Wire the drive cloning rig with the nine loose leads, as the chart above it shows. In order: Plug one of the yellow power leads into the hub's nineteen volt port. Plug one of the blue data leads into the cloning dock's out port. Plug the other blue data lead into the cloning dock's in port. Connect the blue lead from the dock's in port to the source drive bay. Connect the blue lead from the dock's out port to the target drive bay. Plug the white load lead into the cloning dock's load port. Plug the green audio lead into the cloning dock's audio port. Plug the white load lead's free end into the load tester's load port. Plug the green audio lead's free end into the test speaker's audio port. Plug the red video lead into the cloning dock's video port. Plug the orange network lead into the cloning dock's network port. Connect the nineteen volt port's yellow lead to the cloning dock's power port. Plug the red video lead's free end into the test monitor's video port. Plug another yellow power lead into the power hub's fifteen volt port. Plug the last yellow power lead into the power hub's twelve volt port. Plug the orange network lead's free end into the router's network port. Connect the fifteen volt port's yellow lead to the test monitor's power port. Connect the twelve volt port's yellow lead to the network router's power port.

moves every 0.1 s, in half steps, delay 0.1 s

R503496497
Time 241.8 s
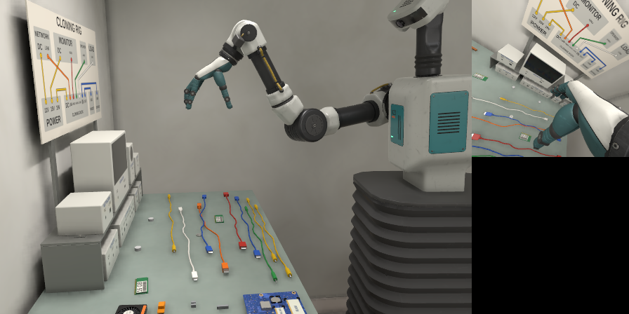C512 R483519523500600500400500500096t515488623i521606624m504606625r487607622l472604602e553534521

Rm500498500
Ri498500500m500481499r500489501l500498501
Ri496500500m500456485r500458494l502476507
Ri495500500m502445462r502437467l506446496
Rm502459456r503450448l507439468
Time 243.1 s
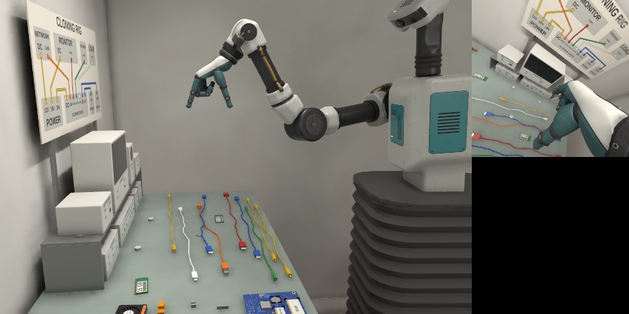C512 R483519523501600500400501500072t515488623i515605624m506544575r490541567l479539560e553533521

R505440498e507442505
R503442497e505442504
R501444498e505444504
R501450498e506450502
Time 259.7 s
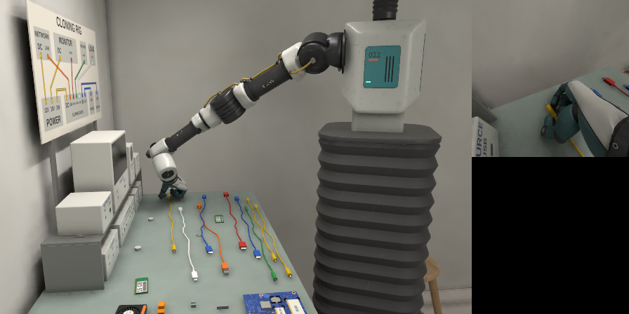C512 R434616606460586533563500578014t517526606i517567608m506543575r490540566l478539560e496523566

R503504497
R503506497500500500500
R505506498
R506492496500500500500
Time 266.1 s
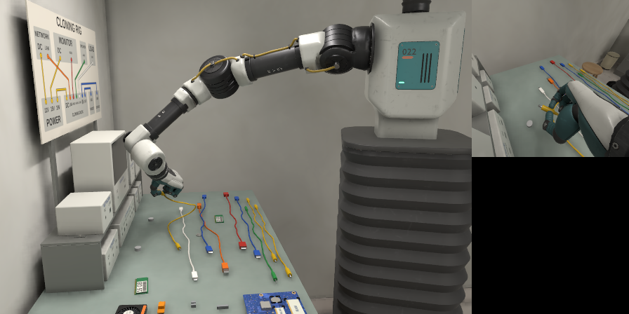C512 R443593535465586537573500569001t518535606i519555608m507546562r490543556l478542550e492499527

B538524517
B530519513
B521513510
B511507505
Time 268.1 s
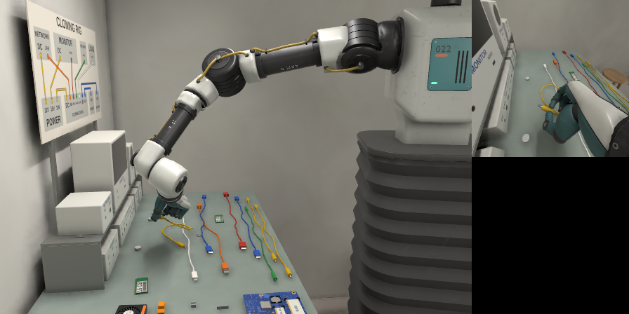C512 R449598497452586519537500593000t518535606i519555608m507545563r490543556l478542550e496496497

R511518455500450500500t501506497i501494496
R508518456500452500500t501504498i501495497
R500520459500456500500
R488520462500462500500
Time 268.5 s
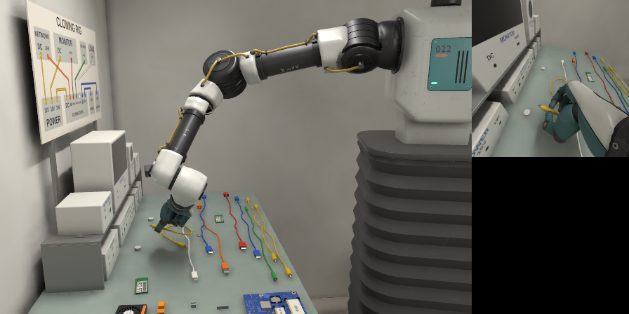C512 R450602488449586503505500600001t518535606i519555608m507545563r490543556l478542550e497498498

R473522471499472497500
R463522480500484496500t500506498i501494497
R455522487500492496500t500507497i501493496
R456520490500496496500t501508496i502492495
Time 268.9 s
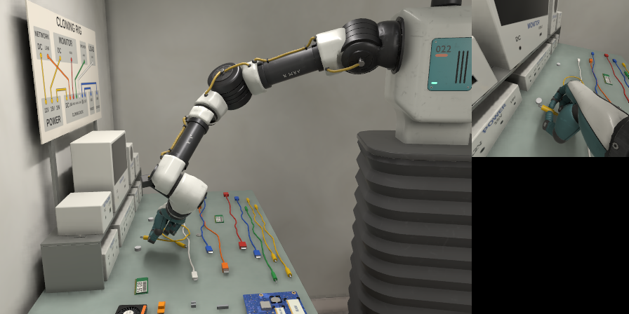C512 R444607483451587494489500599000t518535606i519555608m507545563r490543556l478542550e500505501

R459516493502498496500t501509496i502491494
R467512495501500498500t501510495i502490493
R482506497
R494500498500500500500t501509496i502491494
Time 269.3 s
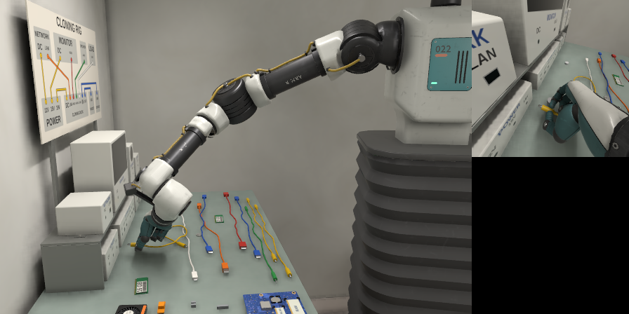C512 R436611482453588494488500599000t518535606i519555608m507546563r490543556l478542550e503515500

Rt501505498i501494496
Rt501504498i501495497
hold
hold
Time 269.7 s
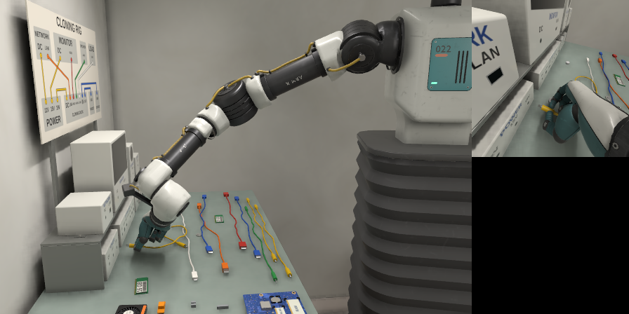C512 R436611482454588494488500599000t518535606i519555608m507546563r490543556l478542550e503516500

hold
hold
hold
R501496498
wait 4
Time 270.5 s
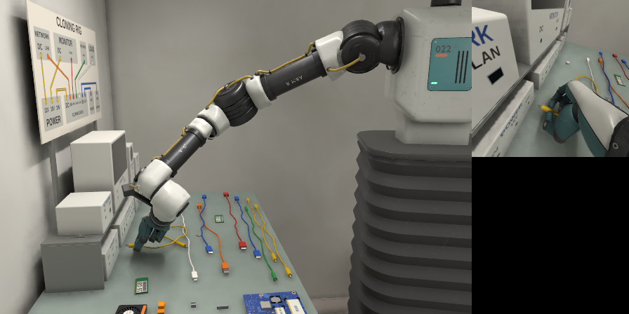C512 R436611482454588494488500599000t518535606i519555608m506546563r490543556l478542550e503516500

R499496497
R494498498
R493498497
R493498497
R493496497501500498500
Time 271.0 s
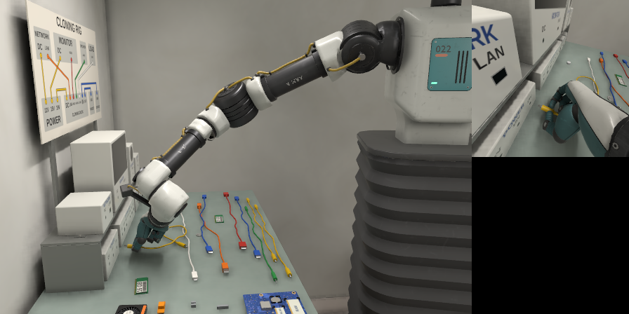C512 R435612481454588494488500599000t518535606i519555608m506546563r490543556l478542550e503517499

R493496497
R494498498
R494498498
R493498497
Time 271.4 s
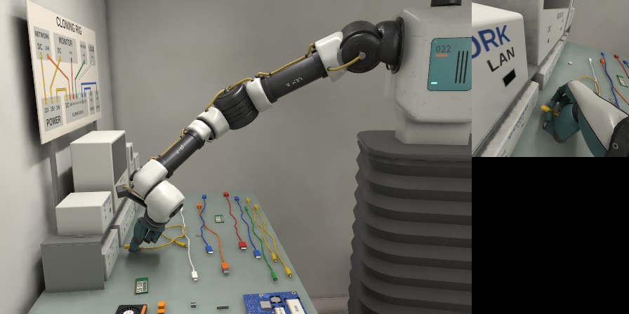C512 R433612481454589494488500599000t518535606i519555608m506546563r490543556l478542550e504518498

R493496497500500500500
R493496497
R493494497
R493496497
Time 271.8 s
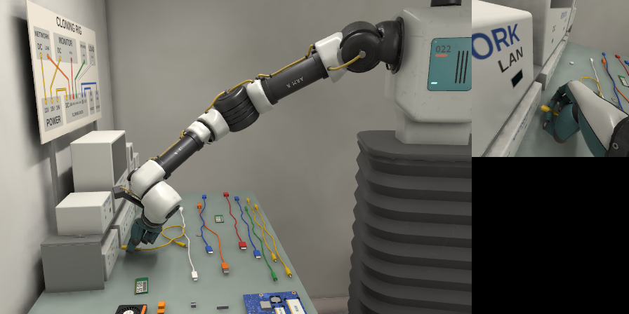C512 R431612481455589494488500599000t518535606i519555608m506546563r490543556l478542550e504519496

R493496497
hold
R498494499500500500500t501505498i501494496
Rt501507497i501493495
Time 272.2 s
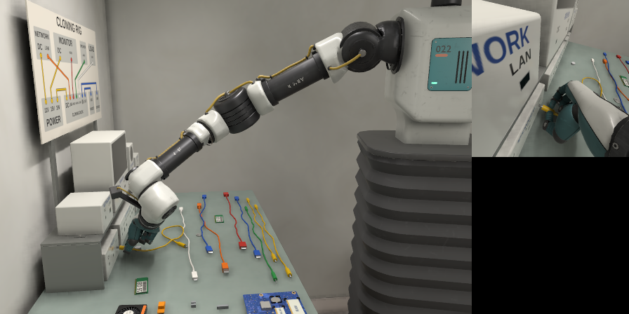C512 R430612480455589494488500599001t518535606i519555608m506546563r490543556l478542550e504520495

Rt501508497i501492495
Rt502509496i502491494
R501494498499500502500t502510495i502490493
R499494497499500506500
R498492499500500511500
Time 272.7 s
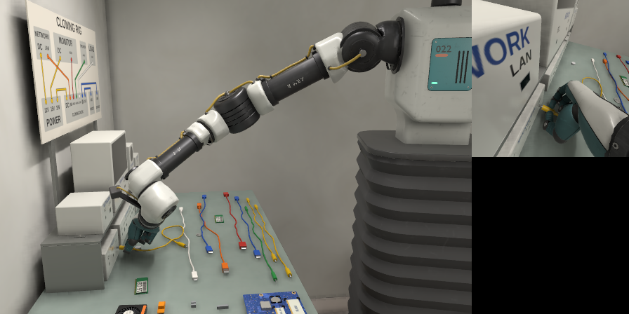C512 R429612480455589494488500599000t518535606i519555608m507546563r490543556l478542550e504520495

R498492499499500513500
R498490499499500513500
R497490497499500513500
R497490497500500511500
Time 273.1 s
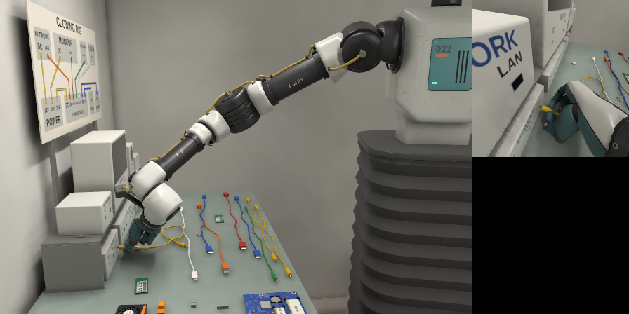C512 R429612481449586493488500599000t518535606i519555608m507546563r490543556l478542550e504520496

R496490498500500511500
R498492499500500511500
hold
R499494497t501511495i502489494
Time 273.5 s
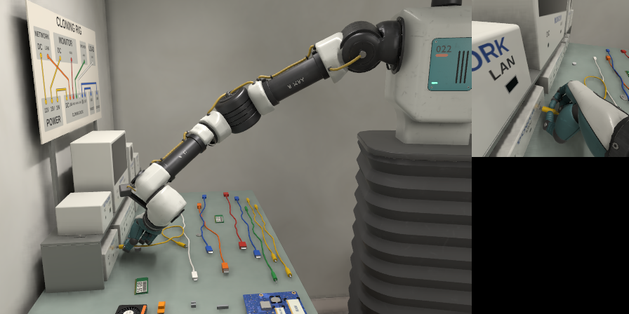C512 R429611481443582493488500599000t518535606i519556608m507546563r490543556l478542550e505521497

hold
hold
hold
R500494496500498500500
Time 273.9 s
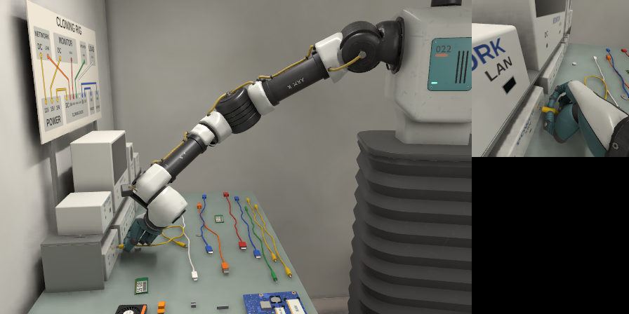C512 R429611481442581493488500599000t517536606i521556609m506546563r490543556l478542550e505521497

R498494495500502500500t503517490i501482488m500499501l501500501
R497494492500506500500t505524483i503477481
R495494491500512500500t505525483i503476481
R495494491500514500500i505475480m500500499
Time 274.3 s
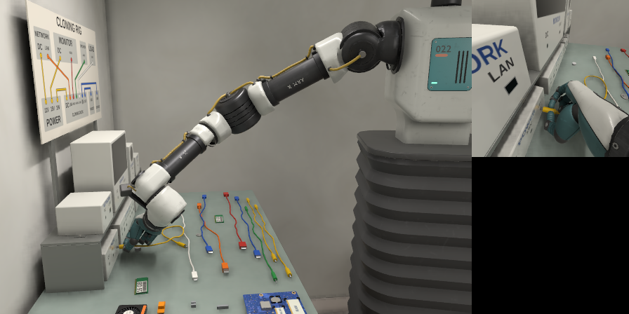C512 R428611480442581494490500599000t515536606i519556609m507545564r490543556l478542551e505521496

R492494492500514500500
R491494492500512500500t506525482
R491494492500508500500
R488494493
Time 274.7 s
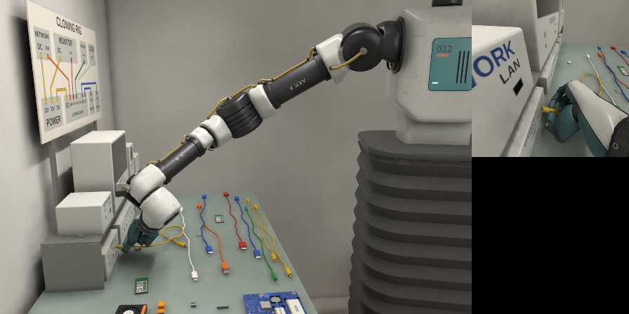C512 R428611480442582499499500600000t515537606i519557610m507545563r490543556l478542551e505524492

R485494494
R485494494
R485492494501500503500t507523485i506473478
R483492493
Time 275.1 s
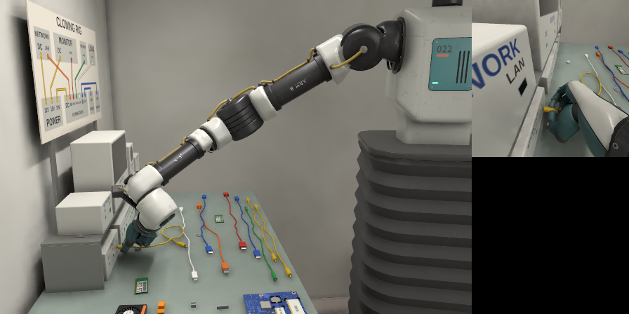C512 R427611480443582501501500600000t514538605i518557610m507545563r490543556l478542551e506525491

R482492492
hold
hold
hold
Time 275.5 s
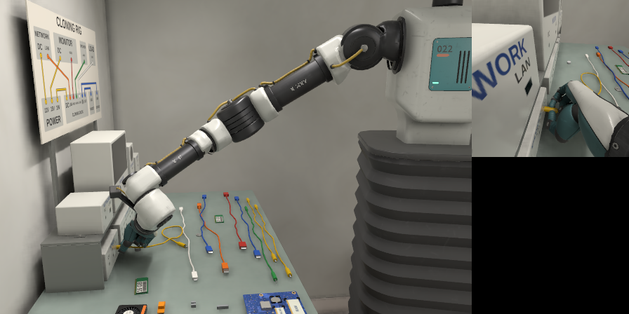C512 R426611480442582502502499600000t514538605i518557610m507545563r490543556l478542551e506526489

R496492494
R502492494t506518489i505478485
Rt502506497i502492496
Rt500499500i500501500
Rt500497500i500503500
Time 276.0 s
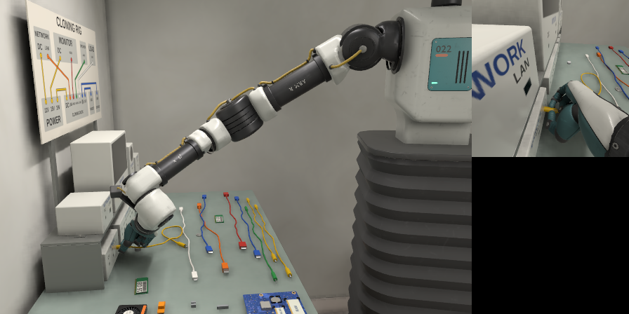C512 R426611480442581501501499600000t514538605i518557610m507545563r490543556l478542551e506525490

Rt500495500i499505500
Rt501490502i498510498m500499505r500498503l501498502
Rt502493501i498509497m500498507r500499503l501497503
R504496500t502496501i499504498m500498507r500498507l500498506
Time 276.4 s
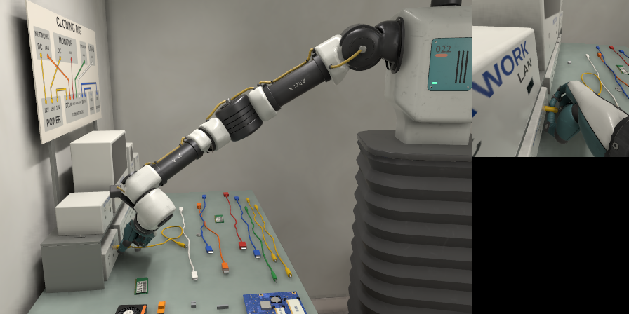C512 R426611479442581501501500600006t514533606i518563610m507544564r490543557l478541552e505525490

Rt502499500i500499499m500500506r500500504
Rm500501504r500500504
Ri500498500m500501503r500500502l501500502
Rt501500500r500500502
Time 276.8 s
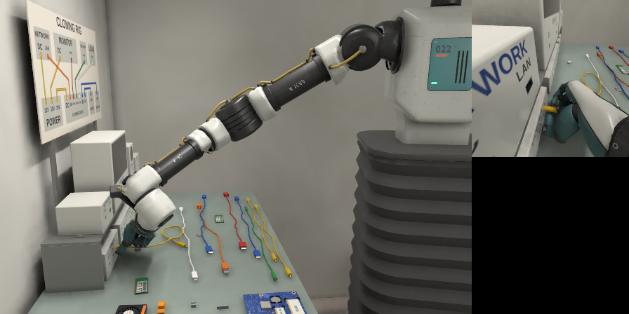C512 R426611479442581501501500600012t517528607i517567608m507543572r490541563l478539557e505525490

Rl501500502
Rr500499501l500500501
R506490501r500499501
R514480502r500499501
R527472503498500499500
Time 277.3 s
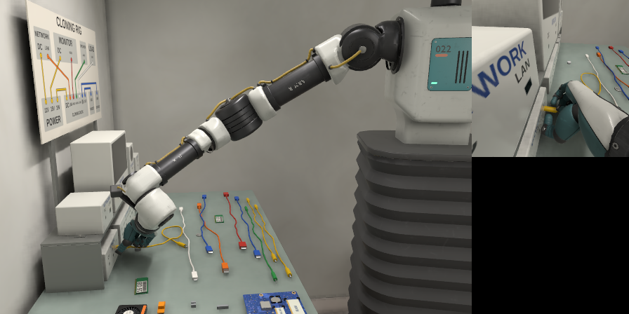C512 R427610479442581501501500600011t518528607i517566608m507543574r490540565l479539559e505524490

R537472505500500496500
R547472507501500494500
R556470507499502491500
R558472507500502489500
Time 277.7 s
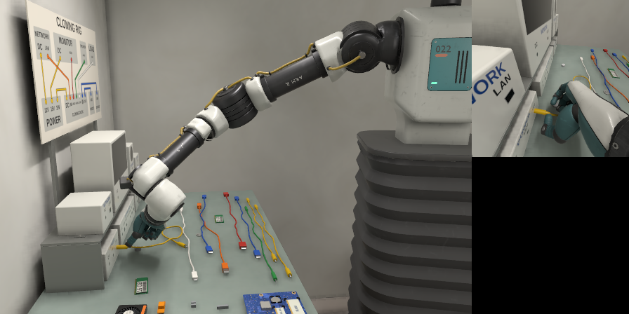C512 R434605480444583501501500600011t518528607i517566608m507543574r490540566l479539559e503517497

R550476506500502489500
R533484503
R517490501
hold
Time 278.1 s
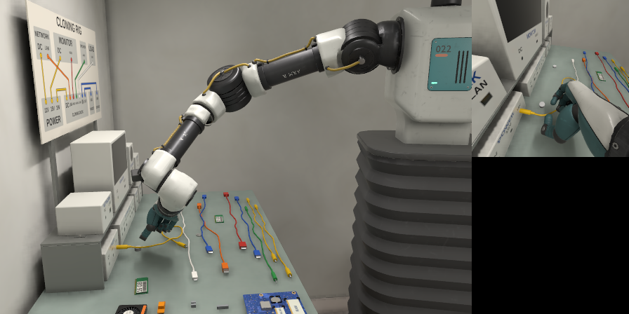C512 R442602482448585501502500600011t518528607i517566608m507543574r490540566l479539559e499507499

hold
hold
B499499498
B495496493
B489492485
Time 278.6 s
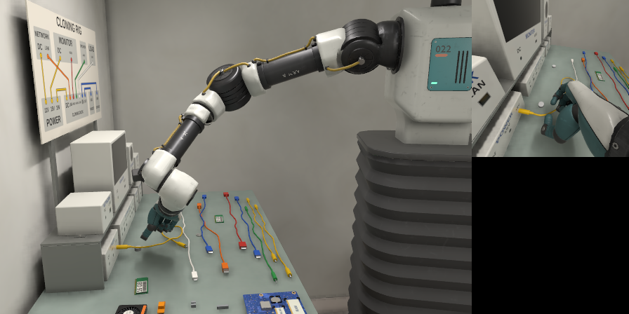C512 R442602482448586501502500600011t518528607i517566608m507543574r490540566l479539559e499506500

B484488477
B479484469
B474481463
B471478459
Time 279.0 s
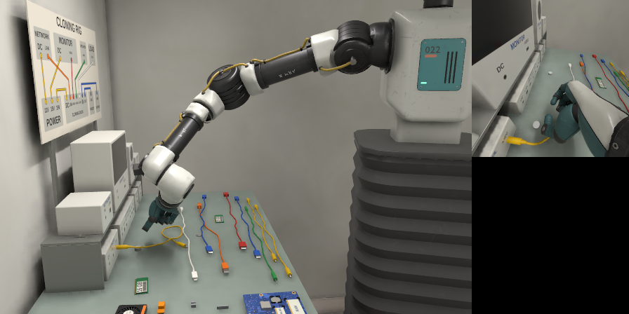C512 R440602500449586505509500600011t518528607i517566608m507543574r490540566l479539559e498506514

B469477456
B468477454
B468477454
B470478456
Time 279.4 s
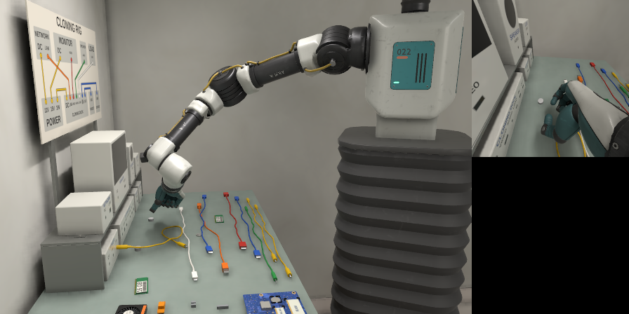C512 R439602537450586511521500598011t518528607i517566608m507543574r490540566l479539559e498506544

B472479460
R502494496 B476482465
B480485471
B485489478
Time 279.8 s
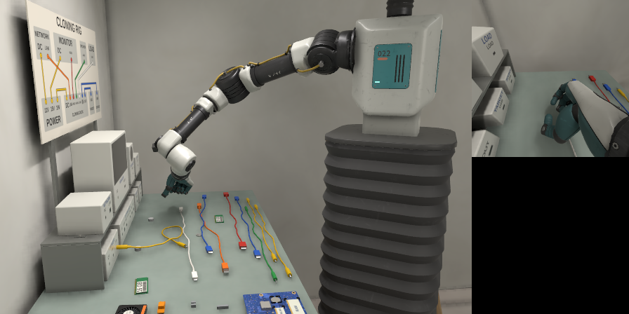C512 R442602572451586516532500595011t518528607i517566608m507543574r490540566l479539559e501506571

B491493486
B496497494
hold
hold
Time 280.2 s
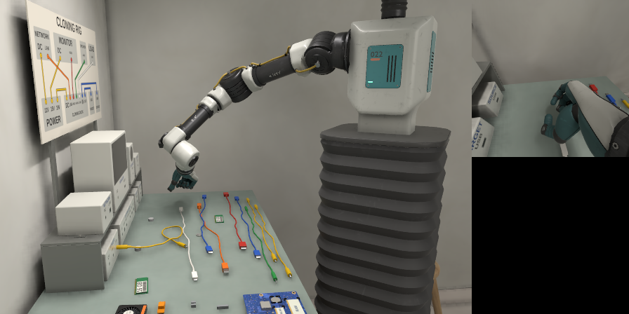C512 R444602585452586519537500593011t518528607i517566608m507543574r490540566l479539559e503506581

hold
hold
hold
hold
